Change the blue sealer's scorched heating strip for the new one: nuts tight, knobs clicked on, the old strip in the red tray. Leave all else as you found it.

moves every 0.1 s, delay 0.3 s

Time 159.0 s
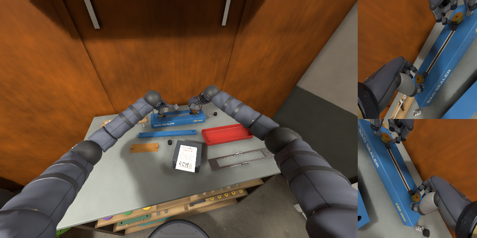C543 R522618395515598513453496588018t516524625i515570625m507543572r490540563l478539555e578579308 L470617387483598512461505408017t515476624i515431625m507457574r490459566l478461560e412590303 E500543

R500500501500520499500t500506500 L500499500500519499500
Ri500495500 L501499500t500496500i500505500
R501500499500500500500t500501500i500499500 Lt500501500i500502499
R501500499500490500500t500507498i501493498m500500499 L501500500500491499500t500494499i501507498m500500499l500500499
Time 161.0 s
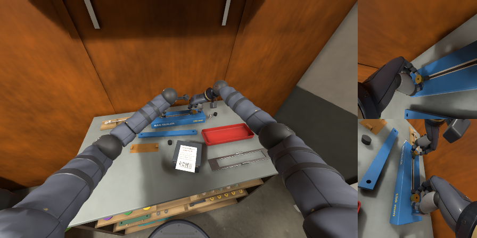C543 R522617395501598520404495528013t515527625i516566625m507543565r491540558l479540553e577576309 L470617387481598497539505408012t514472624i515433625m507457565r491459558l478460552e432588309 E500543

R498499501500540500500e499504499 L499500499500540500500
R498500501500543500500t500498500i499500500m500500504r500500502l500500503 L499500499500542500500
R498500502500546500500m500500505 L498500498500545499500m500500502r500500502l500500502
R499499502501547500500m500500505l500500503 L498500499500546499500t500501500i500499500m500500505l500500503
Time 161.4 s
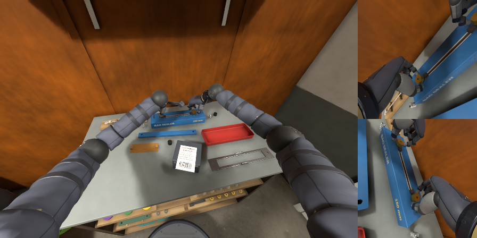C543 R522618395511598516431496572016t515526625i516570625m507543566r491540559l478539553e581577307 L470617387481598508486505401016t514475624i515432625m507456566r491460558l478460553e417590305 E500543

R499499502501546500500t500502500i500499500m499500505r499500506l501500504 L497500500500545499500t501499501i500502500m499500508r499500507l501501506
R500499501500532499500t500505500i500495500 L498499500500532499500t501496501i500505500
R500500501500514499500t500505500 L500499500500514499500
R501500500t500505500i500495500 Li500501500
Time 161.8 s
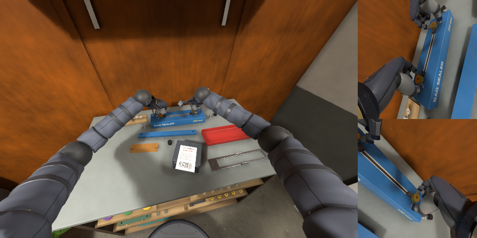C543 R522618395518598507491495599017t515524624i515570625m507543571r491540561l478539556e570578310 L470618387490598517428505431016t514475624i515431625m507457570r491460560l478460555e408588303 E500543

R501500499500499500500t500505499i500496499 L501500500500499500500t500494498i501506498m500500499
R501500499499486500500t501511497i501490497m500500498r500500498l500500498e515498498 L501500500500486500500t501487496i502513496m500500497r500499498l500500498
R501501499499469500500t501517495i502483495m500500497r500500497 L501500500499468500500t502481494i503518494r500500497l501500497
R502500498500458500500t501517495m500500497l501500497 L502500500500457500500t502487497i502512497m500500497r500500497
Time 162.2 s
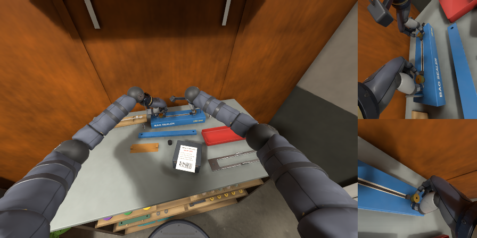C543 R521617395520598503511495599013t515528625i515567626m506543574r490540566l479539559e566578311 L470617387494598519416505447014t515474625i515433626m506457574r490460566l479461559e408587303 E500543

R502500498500453501500t501517495i503483495m500500497r500500497 L502500501500454500500t502489497m500500497r500500497l501499497
R502500498500454501500t500517495m500500497r500500497l501501498 L501500501500454500500t503487496i502513496m500500497r500500497
R502500499500457501500t499516495m500500497l500500498e514494497 L501500501500457501500t504485496i502515496m500500497r500500497l500500498e531499511
R502500500500459501500m500500497r500500497l500500498 L501500501500459501500t504484496i502517495m500500497r500499497l500500498
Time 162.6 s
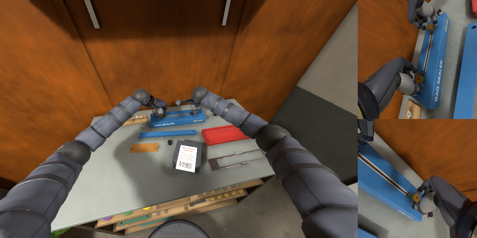C543 R521617395517598511465496594010t517530624i515566625m506543571r490540563l479539557e578578308 L470617387486598514450505414011t514471624i516435625m506457571r490460563l479461557e412589304 E500543

R501500500500459500500 L500500501500460500500m500500497l500500498
R501500500500461501500m500500497r500501497l500501498 L500500501500461500500m500500497r500499497l500499498
R500500500500473501500 L500500500499473501500t504484495m500500497
Rt499511497i502488497m500500498 Lt503486496i501514496m500499498r500499499
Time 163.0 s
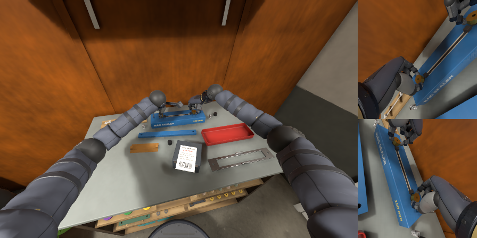C543 R522618395507598518416496555010t516530624i516566625m506543567r490540560l479540554e580576308 L470617387481598503511505401010t514471624i516435625m506456567r490459559l479460554e426589308 E500543

R499500499t499505499i501495499m500500501r500500501 L500500499t501494499i500506499m500500501
Rt499500500i500501500r500499501l500499501 Lt500501500i501500500r500500501l500501501
Rt499499500i500502500 Lt500502500i501499500
Rt500498500i501503500 Lt500503500i500498500
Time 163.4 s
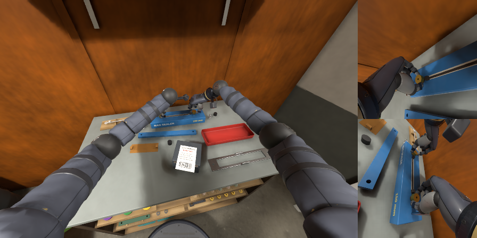C543 R522617395500598520404495526010t517529624i515566625m506543565r490541558l478541552e575575309 L470617387481598497540505409010t514471624i516434625m506456563r490458557l478460552e433587309 E500543

Rt500498500i500503500 Lt500503500i500498500
Ri500503500
R500500500500501500500 L500500500500501500500
R500501500500514500500i500502500 L500500499500514500500t501502500m500500504r500501503l501500502
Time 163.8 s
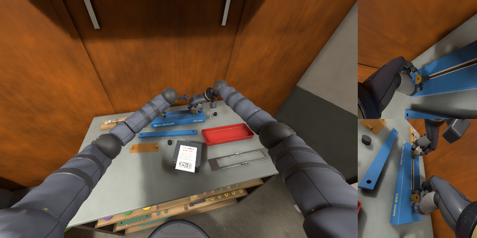C543 R522617395500598520404495526014t516527625i516568625m506543566r490540559l478540553e575575310 L470617387480598497540505409015t514474624i516431626m506456565r490459558l478461553e434587310 E500543

R499501500500530499500 L499500499500530500500t501501500i499500500m500500506r500502503l501501503e467505493
R498499500500538500500 L498499498500538500500m500500506r500501505l500500505
R497498500501540500500t500499499i500499500m500500502r500500502l501500502 L499499498500540500500m500500505r500500504l500500503
R498499500500541500500t499498500m500500505r500500503 L499500498500541499500m500500502r500499503l500499503
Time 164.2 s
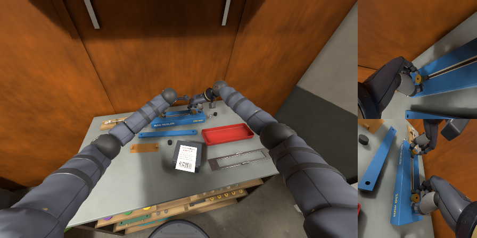C543 R522618395504598519408496540016t516526625i515571625m506543566r490540559l478540553e579576308 L470618387480598499526505404017t514476624i516431626m506457567r490459560l479461554e427589308 E500543

R498500501500544501500m500500506r500500503 L499500499500544499500m500500502r500500502l501500502
R498499502501546500500m500500502l500500502 L498500499500546499500r500500502
R498499502501547500500m500500502r500500502 L498500499500546499500l500500501
R499499502500544500500t499505500i499497500m500500503r500501504l500499504 L498499500501543499500t501496500i500506499
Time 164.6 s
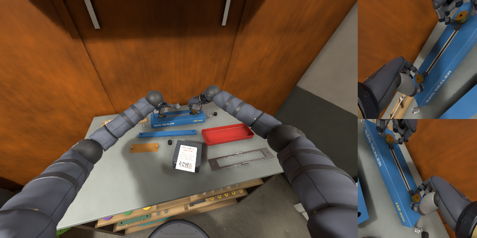C543 R522618395514598514447496585017t516524624i515570625m506543570r490540561l479540555e579576308 L470617387483598510467504406017t515476624i515430626m506457573r490460564l478461558e412589304 E500543

R500500501500527500500i500496500 L499498501501527499500t500495500
R501500500500510499500t500506500i500496500 Li500506500
Rt500505500i500495500m500501501 Lt500496500i500499500
R501500500499496500500t500500499i500498500 L501500499500496500500t500495499i500505499l500500499
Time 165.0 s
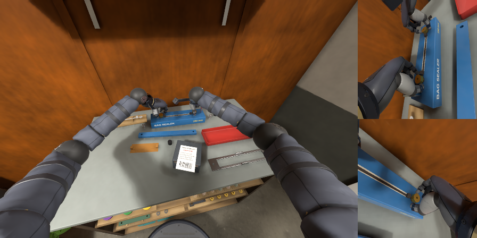C543 R521617395519598504508495600015t515526625i515569625m506543573r490540565l478539559e567576311 L470617387493598519417505444014t515474624i515433625m506457574r490460566l479461560e408586303 E500543

R500500499499481500500t500506498i501494498m500500499l500500499 L500500500500481500500t501488497i501511497m500500497r500500497l501500497
R501501498500465500500t501513496i502488496m500500497r500500497l501500498 L501500501499465500500t502483495i503517495
R502500498500456500500t501518495i502484495l501501497e535500490 L502500501500456500500t502485495m500500497r500500497l501500497
R502500498500453501500m500500497r500500497 L502500501500453500500t502483495i502518494m500500497r500500497l501500498
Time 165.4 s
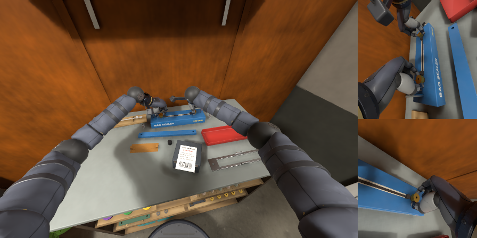C543 R521617395520598503506495600012t515528625i515567626m506544574r490541566l478539560e569577311 L470617387493598519419505442011t514472624i515434625m506457574r490460566l478461559e407587303 E500543

R502500499500455501500t500515495i502484495m500500497r500500497l501500497 L502500501500455500500m500500497l500500498
R502499499500459501500m500500497r500500497l500500498e510494498 L501500501500459500500m500500497r500500497l500500498e531499511
R501499500500461501500m500500497r500500497l500500498 L501500501500461500500t503483495m500500497l500500498
R501499500500462501500m500500497r500500497l500500498 L500500501500462501500m500500497r499500497l500499498
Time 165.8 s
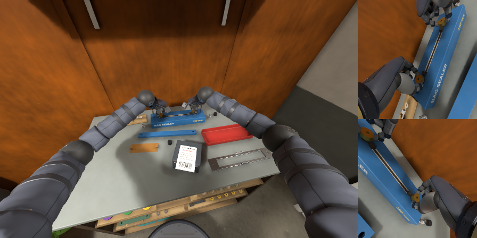C543 R522618395514598514445496583009t516531624i515566625m506544571r490541562l479540557e581576307 L470617387484598510470505405009t514471624i515435625m507457569r491460561l479461556e416589305 E500543

R501499500500463501500 L500500500500464501500
R500499500500476501500m500500497r500501498l500501498 L500500500499476501500m500499497r500499498l500499498
R499499500500491500500t499512497i502487497 L500500499499491500500t502487496i502514496m500499498r500499499
Rt499505499i501495499m500501500r499500500l501500500 Lt501495499i501505499m500500501l501500500
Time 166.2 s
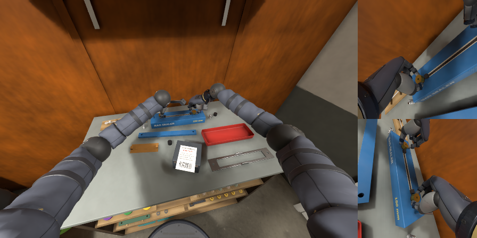C543 R522618395503598520408495540010t516530624i515566625m507544567r490540559l479539554e578575309 L470618387480598500527506404010t514471624i515436625m507457566r490460558l479460553e430588309 E500543

R499500499500502500500t499500500i500501500m500500502r500499501l500499501 L500500499500502500500t500501500i500499500r500501501l500501501
R499500500500515500500t500499500i500503500 L501500499500515500500t500502500i500498500
R499501500500530500500t500499500i500503500 L500500498500531500500t500503500i500498500l500500501e467505493
R498500499500538500500e514510492 L499500498500539500500t500503500i500498500
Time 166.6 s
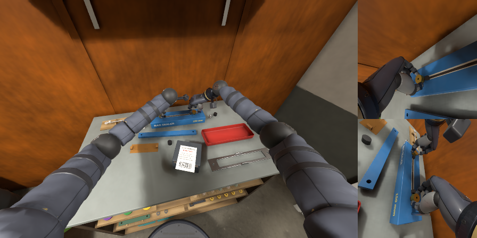C543 R522618395500598520404495526011t516529624i515566625m507544565r490541558l479540553e576575309 L470617387481598497540505409011t515471624i515434626m507456565r490459557l479460552e433587310 E500543

R497499499500541500500 L499500498500541500500t500503500
R498499501500543500500i500499500 L499500498500542500500
R499500502500545500500t500500499 L499499499500545499500m500500502r500500502l500500501
R499500502500546500500 L499499499500547499500m500501505l500500503
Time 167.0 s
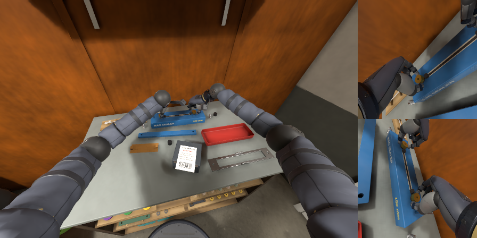C543 R522618395509598517424495565014t516527624i515569625m507544567r491540559l478539553e581577307 L470617387481598506497505400015t514474624i515431626m507456565r490460558l478460553e418589306 E500543

R499499502501546500500t500498500m500500501r500500501l501500501 L498499499500546499500m500500506r500499504l500500503
R499499502501542499500t499502501i500496501m500500508r499500508l501500506 L498499500500541499500t501495500i500506500m499500507r500499506l501501505
R500500501500526499500t499498501 L499498501500525499500t501496500
Ri500494500 Lt501496500i501507499
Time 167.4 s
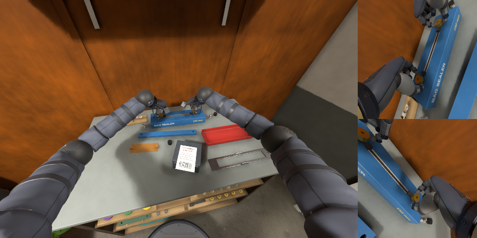C543 R522617395517598508480495598014t516527624i515568625m507544567r491540559l478539553e572578310 L470618387488598516435504424017t514476624i515431626m507457569r490460560l478460555e408587303 E500543

Rt500505499i501494498m499500501r500501501l500500501 Lt500499500i500504499
R501500498499495500500t501513497i502489496m500500497r500500497l500500498 L501500500500495500500t500493498i501510497m500500498r500500499l500500499
R500500498499479500500t501517496i502485495 L501500500500479500500t501485496i502515496m500500497r500500497l500500497
R500500498500463500500t500511497i502488496m500500497r500500497l501500497 L501500500500464500500t502482495i503517495m500500497
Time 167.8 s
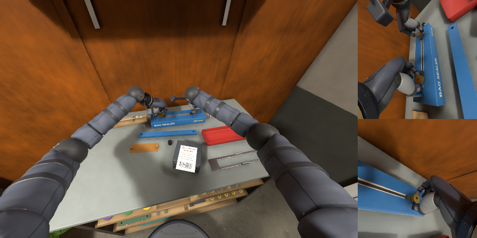C543 R522617395520598503511495599014t515525625i515566626m507544574r490540566l479539559e566577311 L470617387494598519416505447012t515473624i515434626m506457574r490460566l479461559e407586303 E500543

R501500497500455501500t500505499i501492498m500500497r500500497 L502500500500456500500m500500497r500500497l501499497
R501500497500454501500t501507498i502490497m500500497l501501498 L502500500500453500500t502485496i502516495m500500497r500500497
R501500498500456501500t501508498i502488497m500500497r500500497l500500498 L501500501500455500500t502484495i502517494m500500497l501499498
R501500499500458501500t501510497i502486496m500500497l500500498e510492499 L501500501500458500500m500500497r500500497l500500498
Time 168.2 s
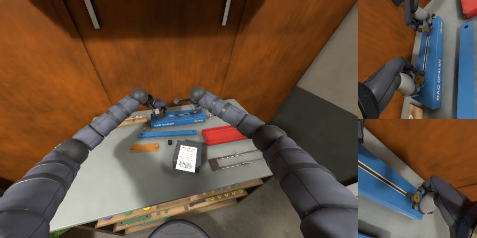C543 R522618395518598509474496596011t515529624i515566625m507544571r490540563l479539556e576579308 L470617387487598515440505420010t515472624i516436626m506457571r490460563l479461557e410588304 E500543

R501499499500459500500t501512497i502485496m500500497r500501497l500500498 L501499500500459501500t503483495m500500497l500500498
R501499499500460500500t502514496i503483495m500500497l500501498 L501499500500460501500m500500497r499499497l500500498e538492512
R501499499500465501500t502515496m500500497r500501498 L500500500500465501500
R500499499500480501500m500501498r500501498l500501499 L500499499500480500500m500499497l500499499
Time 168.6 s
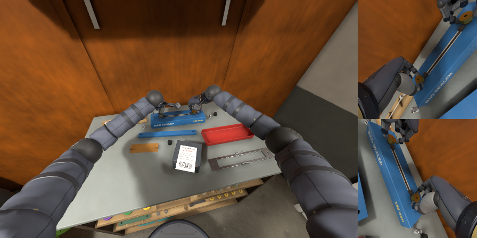C543 R522618395509598518421496561011t515529624i515566625m507544567r490540560l479540554e580576307 L470617387482598505502505400010t514472624i515436625m506457567r491460559l479460554e423589307 E500543

Rt501510497i501489497r500501499 Lt501489497i502512497m500500499
Rt500502499i500498499m500500501r500500501 Lt500498499i500503499m500500501l500500501
Rt499499500i500501500l500499501 Lt500501500i500499500r500500501l500501501
Rt500498500i501503500 Lt500503500i500498500
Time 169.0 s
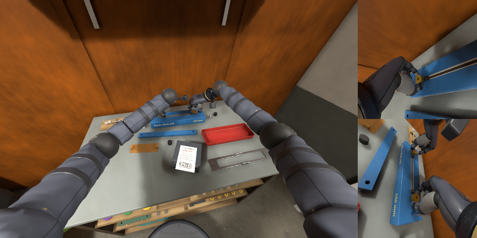C543 R522618395500598520404495526011t516528624i516565625m507544563r490541557l478541552e575575309 L470617387481598497541506409010t515471624i515435625m506456564r490459557l479459552e432586310 E500543

Rt500498500i500503500 Lt500504500i500498500
Ri500502500 L500500500t500503500
Lt500501500
Ri500501500
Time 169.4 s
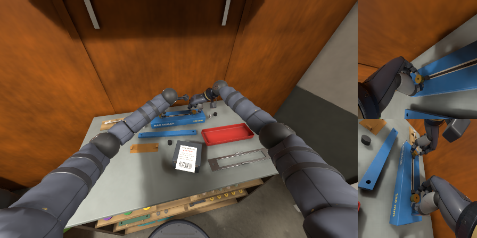C543 R521617395500598520404495526015t515526624i516567625m507544564r490541558l478540553e575575310 L470617387481598497540505409014t515473624i515432626m506456565r490459558l478460553e432586310 E500543

R501500500500505500500 L500500500500505500500i500499500m500500501
R500501500500520499500 L500500499500520500500m500499503r500500502l501501502
R499501500500534499500 L499500498500534500500m500500504l501502503
R497499499501539500500 L499500497500540500500t500501501m500500504r500501506l501501505
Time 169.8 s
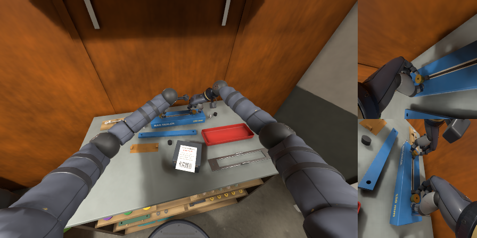C543 R522617395501598520404495529017t515525624i515569625m507544564r490541558l478540553e576576309 L470617387481598498538505408016t515475624i515431626m506456566r490459558l478460553e432587310 E500543

R497498500501540501500m500499504r500500502l501500502 L499499498500540500500m500499504e463500490
R498499501500542501500t500499500m500500506r500499504e493503502 L499500499500542500500m500500502r500500504l500499503
R499500502500545500500m500500506r500499504l501499505 L499500499500545500500m500500502r500500502
R498500502500547500500m500500505r500500504 L498500499500547499500m500500502
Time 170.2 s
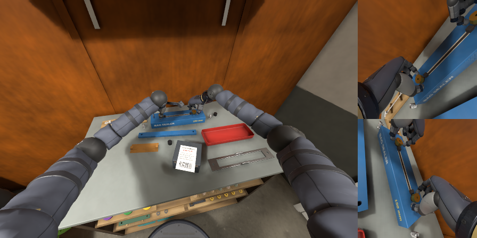C543 R522617395511598517433495574017t515525624i515569625m507544566r490541559l478540553e582576307 L470617387481598508484505401018t515476625i515430626m506456570r490460564l479462558e417588306 E500543

R499499501500547500500m500500502l500500503 L498499499500547499500m500500502r500500501
R500499501500538500500t500504500i500497500m499500503r500500503l500500502 L498498500500537499500t500494500i500506500m500500502
R500500501500520499500 L499499501500519499500
Rt500504500i500496500 L501500500500505499500t500494500i500507500
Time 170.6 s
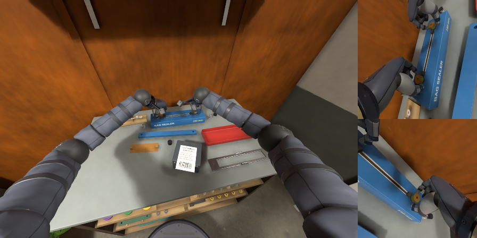C543 R522617395518598506494495600017t515524624i515569625m507543572r490540564l479539558e571577310 L470617387490598517426504433018t515476625i515430626m506456573r490460566l479461559e407586303 E500543

Rt500499500i500501500 Lt500497499i500505499
R501500499500491500500t500505499i500495499m500500499r500500499 L501500500500491500500t502489497i502510497m500500499r500500498l500500499
R501500499500474500500t501510497i501489497m500500497r500500497l500500498 L501500500500474500500t503483495i503516495m500500497r500500497l501500497
R501500498500460500500t501515496i502485496l501500497e535500491 L502500500500460500500t503481494i503518494r500500497
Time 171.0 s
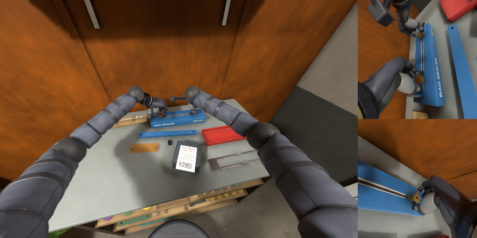C543 R521617395520598503510495599014t515527624i515568625m506543574r490540566l479539559e566577312 L470617387494598519417505445013t514473625i515434626m506456574r490460566l479461559e406585304 E500543

R502500498500454501500t501516496i502486496m500500497r500500497 L502500500500454500500i502519494m500500497r500500497l501499497
R502500498499453501500t500514496m500500497r500500497l501501497 L502500501500454500500m500500497r500500497
R502500499500456501500t499515496i502485496m500500497r500500497 L502500501500456500500i503519494m500500497r500500497l500500498
R502500499500459501500t499514496m500500497r500500497l500500498e507495499 L501500501500458500500m500500497r500500497l500500498
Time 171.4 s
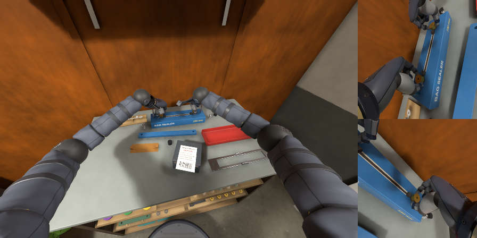C543 R521618395516598512461495592010t516529624i516566625m506543571r490540563l479539557e578577308 L470618387486598513453505412010t514471624i515434626m506456571r490460562l479460556e409587304 E500543

R502499499500460501500m500500497r500500497l500500498 L501500501500460501500
R502500500500461500500 L501500501499461501500m500500497r500499497l500499498
R500500500500469501500i502484495m500500497r499501498l500501498 L501500501499469501500
R500499500500484501500t499509498i502489497 L501500500500484501500m500500497l500499498
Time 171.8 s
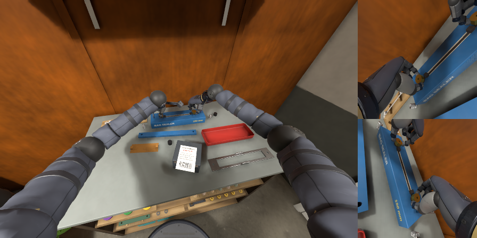C543 R522617395506598519415496552010t516530624i515566625m506543567r491540559l479540554e581576308 L470617387481598503513505401011t515471624i515435626m507456567r490460559l479460553e424588308 E500543

Rt499505499i501494499m500500499 Lt501490498i501511497m500500499l500500499
R499500500t499501500i501500500m500500502r501499501l500499501 Lt500499500i500501500m500500501r500500501l500500501
R499500500500508499500t500500499i500502500 L500500499499509500500t500501500i500499500m500500502
R499501500500523499500t500499500i500503500 L500500499499524500500t500502500i500498500e473502495
